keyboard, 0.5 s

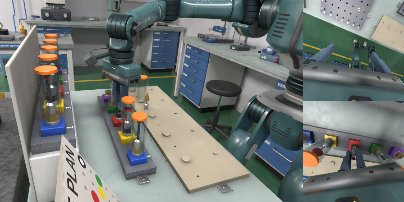R -68 271 559, 1 100 0, -71 1 70, 15. L 337 54 262, 0 100 0, -51 0 86, 110. Base. Camera 1213, 4 42 91, 100 -8 0

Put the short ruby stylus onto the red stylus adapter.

R> a2 f3 w1 q1 x4
